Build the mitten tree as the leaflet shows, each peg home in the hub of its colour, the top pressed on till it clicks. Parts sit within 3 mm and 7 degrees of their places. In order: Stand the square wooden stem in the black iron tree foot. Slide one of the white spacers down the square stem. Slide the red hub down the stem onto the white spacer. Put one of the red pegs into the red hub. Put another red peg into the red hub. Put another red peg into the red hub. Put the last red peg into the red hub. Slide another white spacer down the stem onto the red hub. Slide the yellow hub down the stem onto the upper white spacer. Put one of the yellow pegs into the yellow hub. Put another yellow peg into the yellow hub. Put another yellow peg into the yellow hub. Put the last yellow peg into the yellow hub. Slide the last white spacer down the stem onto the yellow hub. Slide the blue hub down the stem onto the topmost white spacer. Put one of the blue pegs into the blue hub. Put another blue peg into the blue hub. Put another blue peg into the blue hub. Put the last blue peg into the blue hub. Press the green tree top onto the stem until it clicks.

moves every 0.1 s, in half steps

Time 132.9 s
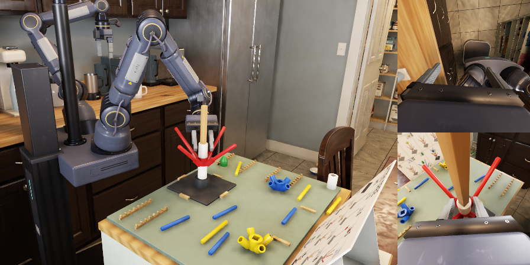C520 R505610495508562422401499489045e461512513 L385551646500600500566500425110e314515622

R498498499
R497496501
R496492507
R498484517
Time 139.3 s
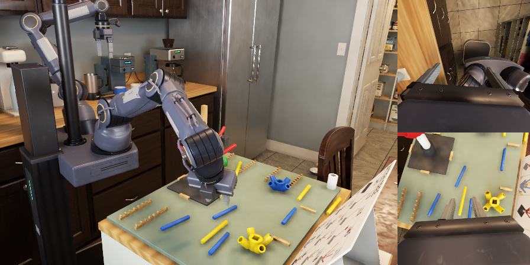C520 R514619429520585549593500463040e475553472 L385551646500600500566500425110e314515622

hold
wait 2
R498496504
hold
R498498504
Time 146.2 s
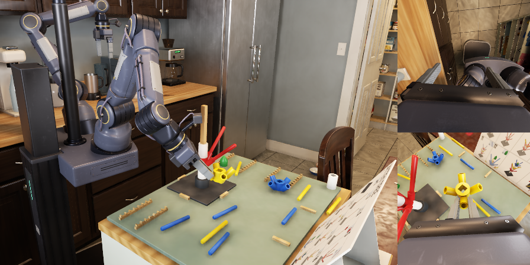C520 R509609447566574513519500402019e457515498 L384551646500600500566500425110e314515622

hold
hold
R501500498
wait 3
B501500500
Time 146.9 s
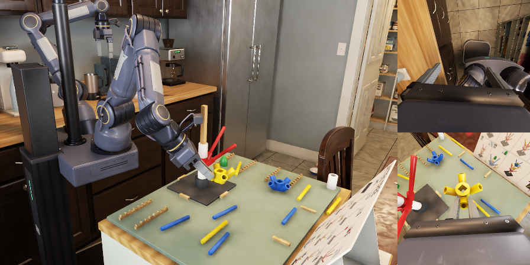C520 R509610447566574513519499402019e457515498 L384551646500600500566500425110e314515622

B509502500
B523504500
B532506501
B531505501
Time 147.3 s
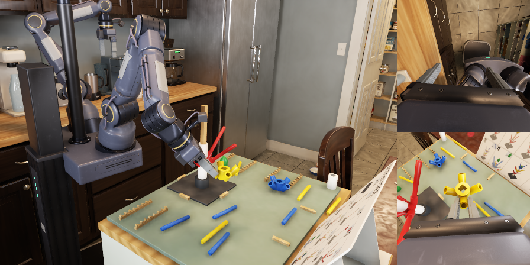C520 R514610453566574513519500402019e462515504 L389551652500600500566500425110e319515628

B520503501
hold
hold
hold
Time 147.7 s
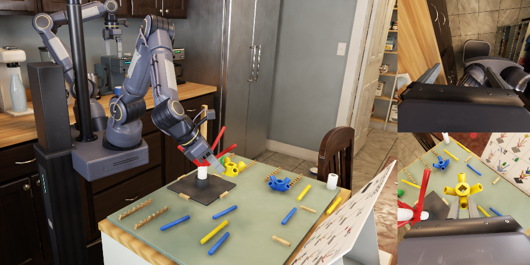C520 R517610457566574513519499402019e465515508 L392551656500600500566500425110e321516631

hold
hold
hold
hold
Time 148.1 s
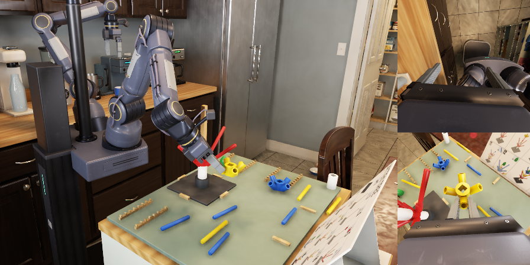C520 R518610458566574513519499402019e465515508 L392551656500600500566500425110e322515631

R494494503
R486488506
R470476514
R453462520500502500500
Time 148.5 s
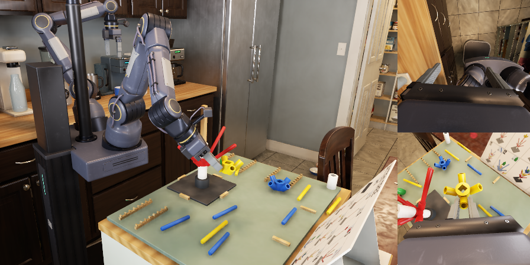C520 R515607459566574513519499402019e463513510 L393551656500600500566500425110e322515632

R432448530
R421438538500504500500
R417432542
R420432544502502501500
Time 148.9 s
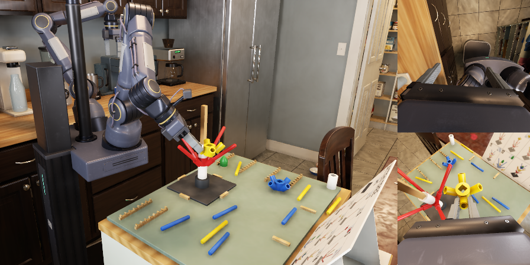C520 R500595466567574510517499401019e447505521 L392551656500600500566500425110e322515631

R425432548502502501500
R431432554502504501500
R441430564e415494597
R453430572502502501500e424504605
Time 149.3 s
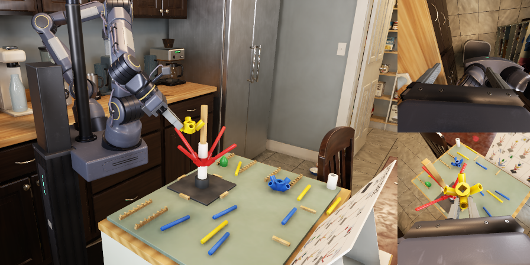C520 R485581477567574509514499401019e428502539 L392551656500600500566500425110e322515631

R470432583502502501500e430514610
R486436587502502501500
R500444586500504500500
R509456573
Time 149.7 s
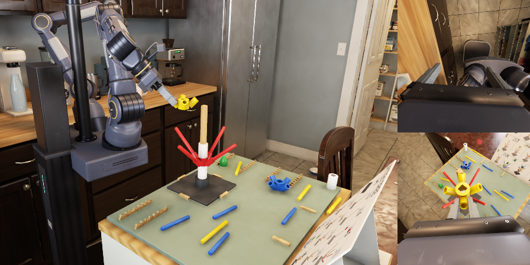C520 R481568495567574507511499401019e415506562 L392551656500600500566500425110e322515631

R510470553
R508482531
R506492514503500499500
hold
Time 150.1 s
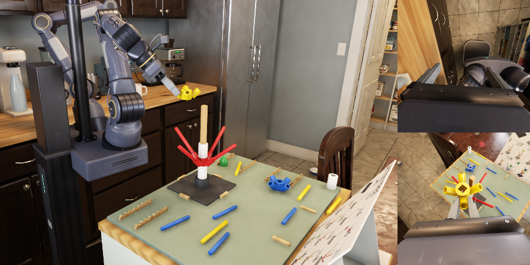C520 R483563503567574507511500401019e412509569 L392551656500600500566500425110e322515631

hold
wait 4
R502498496
hold
R501500498
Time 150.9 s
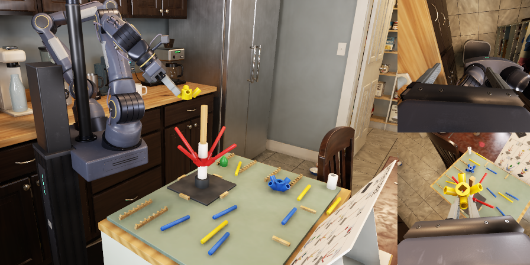C520 R483563503567574507511500401019e412509569 L392551656500600500566500425110e322515631

hold
hold
R506500497
R515502492
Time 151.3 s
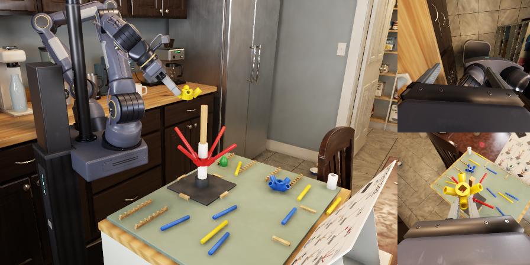C520 R484563503567574507511500401019e412509569 L392551656500600500566500425110e322515631

R530504486500502500500
R542504481
R550506479500502500500
R547506480500502500500
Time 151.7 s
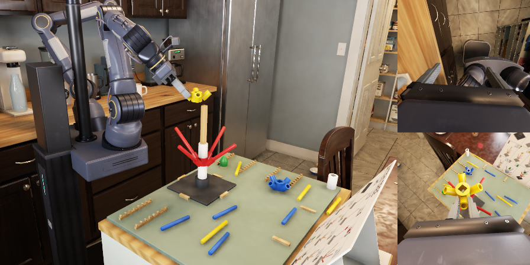C520 R493565499567574507510500400019e416506563 L392551656500600500566500425110e322515631

R539506482
R526506489498502499500
R514506494
R506508497
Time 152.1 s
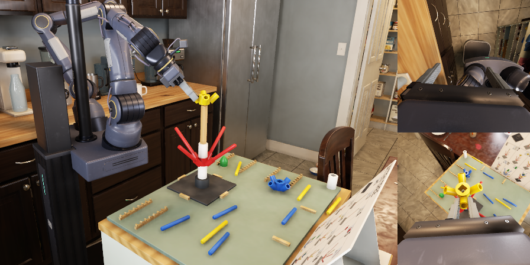C520 R498566497567574505508500400019e419505559 L392551656500600500566500425110e322515631

R501510498
R498510499
R498510499
R500510500
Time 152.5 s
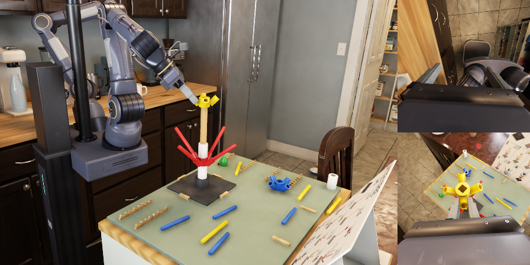C520 R498568497567574505508500400019e419505558 L392551656500600500566500425110e322515631

R500508500
hold
hold
hold
R501504498
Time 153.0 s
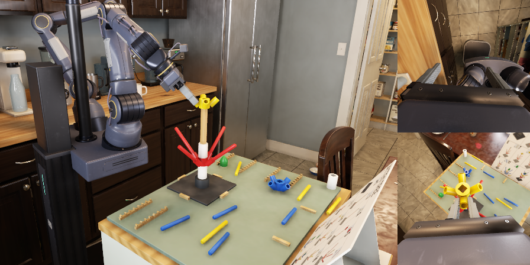C520 R498569497567574505508500400019e419504558 L392551656500600500566500425110e322515631

R501508498
R498516499500498500500e509498496
R498524499
R500542500500498500500
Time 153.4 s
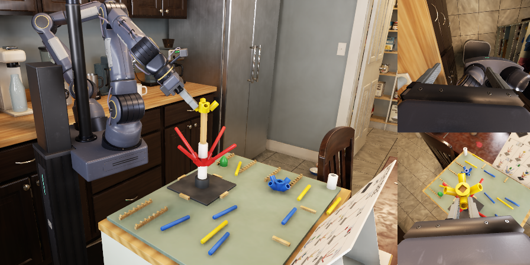C520 R498573497567574506509499400019e421504557 L392551656500600500566500425110e322515631

R500558500
R501572498
R501582498
R498580499500500500500
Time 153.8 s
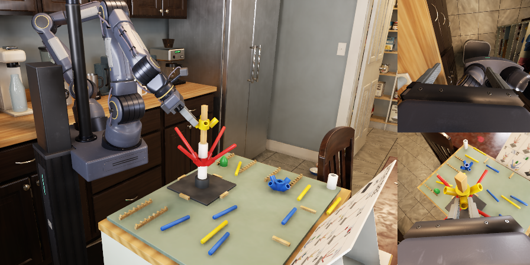C520 R498589497567574507510500401019e423502549 L392551656500600500566500425110e322515631

R498572499
R498554499
R500538500
R500522500
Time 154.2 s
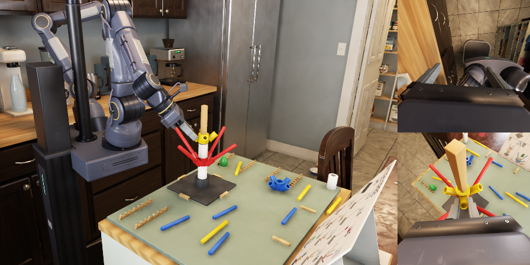C520 R498600497567574507510500401019e428502540 L392551656500600500566500425110e322515631

R500510500
hold
hold
hold
R500502500500500500515
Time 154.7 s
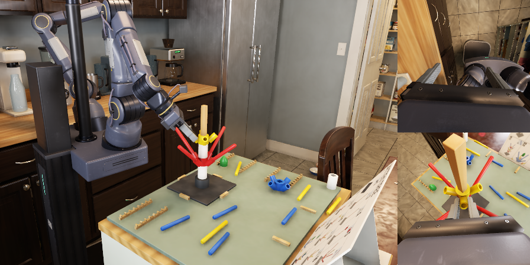C520 R498600497567574507510500401019e428502539 L392551656500600500566500425110e322515631

hold
hold
hold
hold
hold
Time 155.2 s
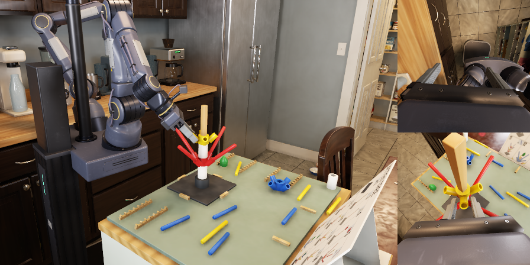C520 R498601497567574507510500401034e428502538 L392551656500600500566500425110e322515631

R498496499
R494494499
R488488498
R481478497
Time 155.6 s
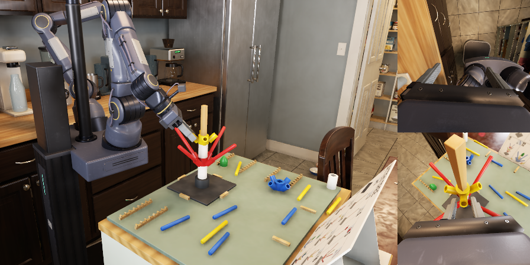C520 R497600496567574507510500401034e427502540 L392551656500600500566500425110e322515631

R474470498499498502500
R470464498500496504500e487504541
R470452505500492509500e487506550
R475436516499484515500e483508559
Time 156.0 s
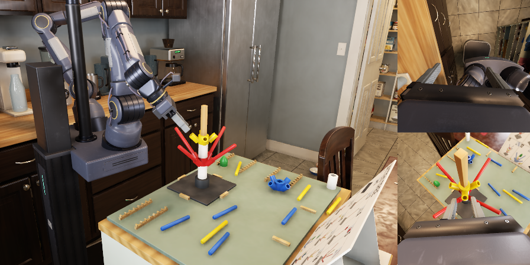C520 R490590497563577509514500401034e424502549 L392551656500600500566500425110e322515631

R490424528497480523500e482510556
R505418537494476528500e488508544
R526422541492474528492e500504522
R546430542492474528500
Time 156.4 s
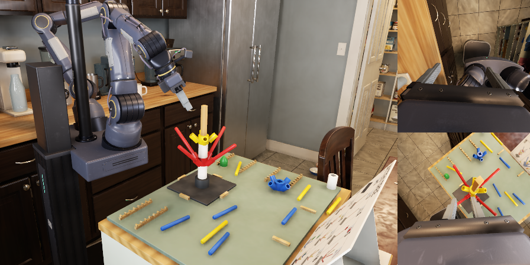C520 R493573505545588514531499405034e422504558 L392551656500600500566500425110e322515631

R563444543490474527500
R575464542489474526500
R582484541490474524500
R586504539487474525500
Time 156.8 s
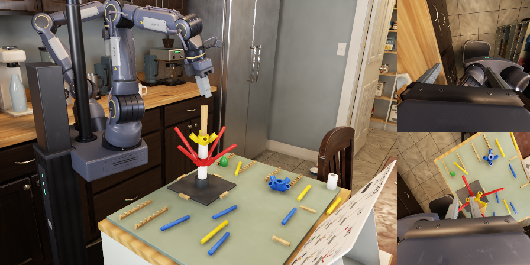C520 R509567514524596513549500413026e429502551 L392551656500600500566500425110e322515631

R583524535485476524500
R579540535485476524500
R570552535484476521500
R564560534483474520500
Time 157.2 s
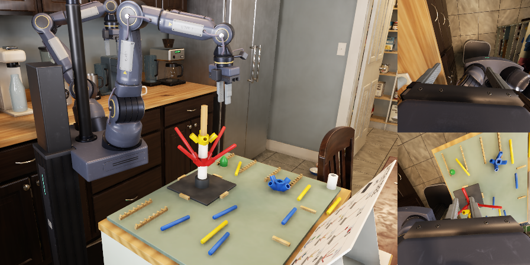C520 R525576521504600504563500423026e444503531 L392551656500600500566500425110e322515631

R556564532483474518500
R551570532483474516500e612574374
R548578532480474517500
R542582536477474517500
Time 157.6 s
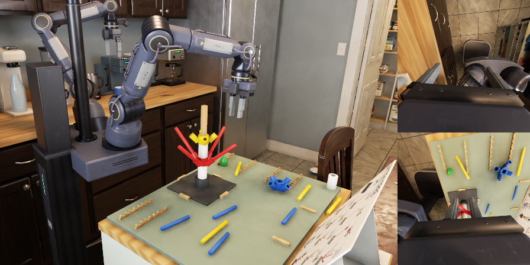C520 R536592527491599491577501436026e466517505 L392551656500600500566500425110e322515631

R534584534475476516500
R527586535475474514500
R522588534475474514500e593572524
R519588533475474514500e587574532
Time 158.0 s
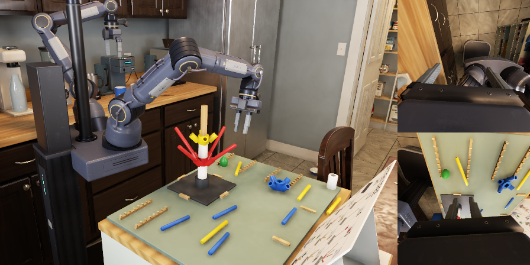C520 R542610535483594471587500451026e488533506 L392551656500600500566500425110e322515631

R516590533476474512500e577572543
R510588532475474509500e566566551
R505586530475476509500e558564553
R503574524478480507500e545556547
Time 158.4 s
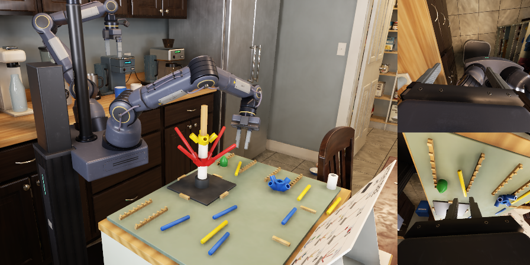C520 R544629541483586451594500467026e503548516 L393551656500600500566500425110e322515631

R501554514484484505500
R499534506490490502500
R497516501496494500500
hold
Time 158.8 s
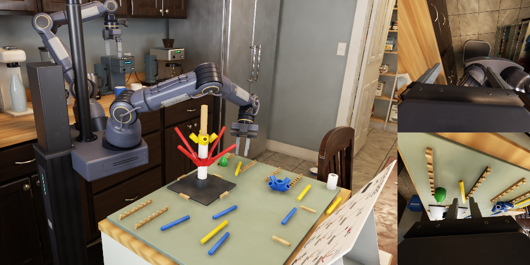C520 R545635543485582444596500473026e508554521 L393551656500600500566500425110e322515631

R497500501500500500500
hold
R498498499
hold
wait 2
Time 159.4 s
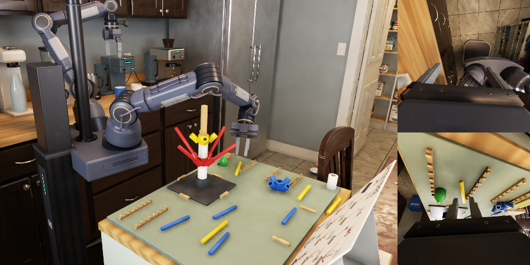C520 R545635543485582444596500473026e508554522 L393551656500600500566500425110e322515631

hold
hold
R496498500
hold
R496498500
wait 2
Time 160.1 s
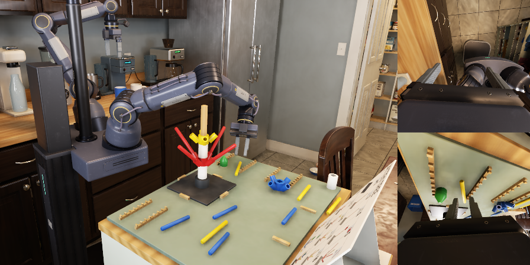C520 R544635543485582444596500473026e508554522 L393551656500600500566500425110e322515631

R498502499
R497506501
R497514501
R496522503
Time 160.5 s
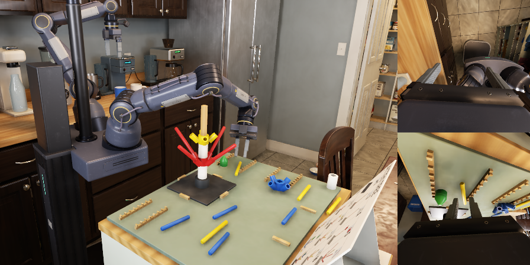C520 R544638543485582444596500473026e508554522 L393551656500600500566500425110e322515631

R497528501
R497530501
R497528501
R499522502
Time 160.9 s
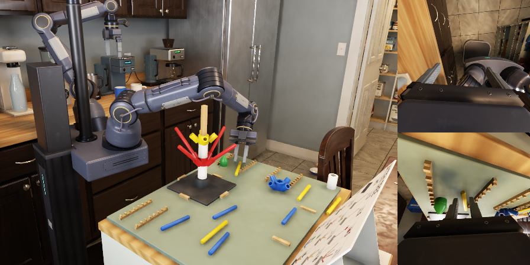C520 R544644543485582444596500473026e510558523 L393551656500600500566500425110e322515631

R500514500
R498506499e503512495
Re501506494
hold
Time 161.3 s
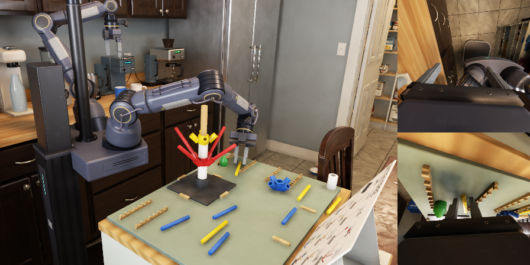C520 R544645543485582444596500473026e510560522 L393551656500600500566500425110e322515631

hold
R498500499502498501474
hold
R498498499500500500500
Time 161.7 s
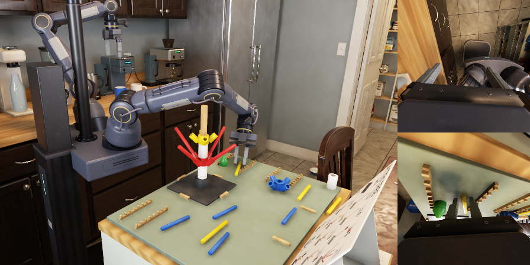C520 R544646543485582445597501474026e510560522 L393551656500600500566500425110e322515631

hold
hold
hold
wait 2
R498494499
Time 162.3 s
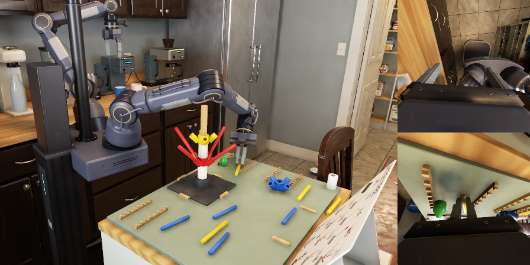C520 R544646543485582445597500474011e510560522 L393551656500600500566500425110e322515631

R498488499
R497476501
R496464503
R493454505503498499500
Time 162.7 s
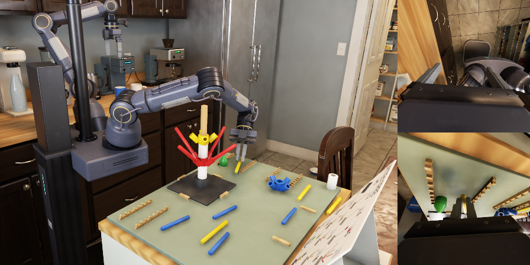C520 R544642543485582445597500474011e509557522 L393551656500600500566500425110e322515631

R484444509503496499500
R463432519505492498500e473452486
R443426526508490497500e465442481
R429426523512488499500e454432476
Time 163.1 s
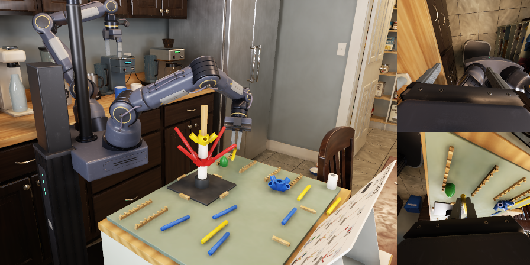C520 R537628547489584447598500479011e503546519 L393552656500600500566500425110e322516631

R425426514514488499500e442426469
R426426499517488498500e424420460
R428424487522488498500e402412455
R432420475528488499500e374404456
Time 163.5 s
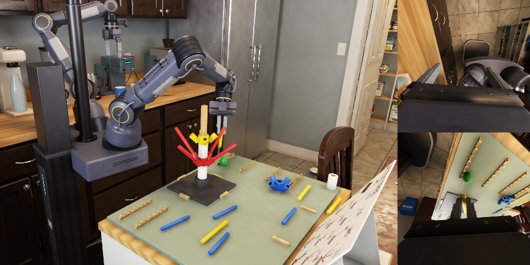C520 R522613548495590457599499488011e488529512 L393551656500600500566500425110e322515631

R437420469531488501500
R451430469530488500500
R464442474525490500500
R473450479522492500500
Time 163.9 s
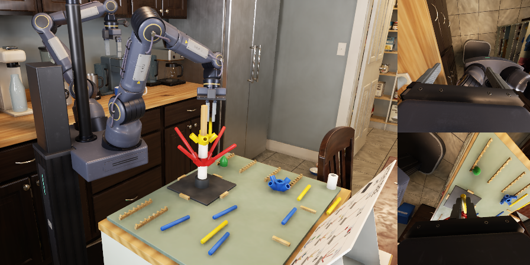C520 R512600543499597475600500496011e455509515 L392551656500600500566500425110e322515631

R479452480524492501500
R480446478530490500500
R478438473534488500500
R480436469534488500500
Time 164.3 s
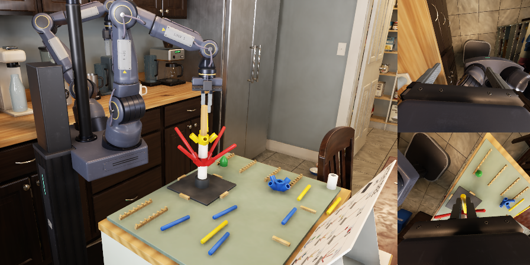C520 R507587538500600496600500504011e434502535 L392552656500600500566500425110e322515632

R483442468532488503500
R488462471525492504500
R493484474517494502500
R498500483510496503500
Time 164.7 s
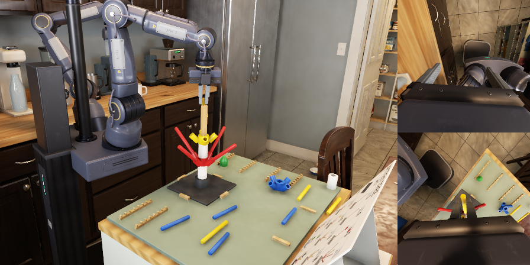C520 R505579533499599514600499509011e430502535 L392551656500600500566500425110e322515631

R499506488506498501500
hold
hold
hold
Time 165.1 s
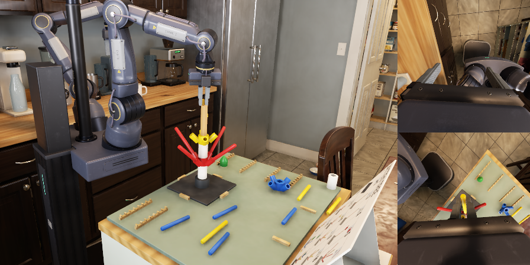C520 R505580531498598518599500511011e431502534 L392551656500600500566500425110e322515631

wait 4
R501500498
hold
hold
hold
R496498498
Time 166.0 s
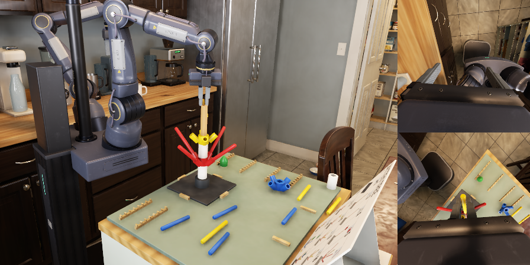C520 R505580530498598518599500511011e432502534 L392551656500600500566500425110e322515631

R496498495
R492496489
R491496484
R489496483
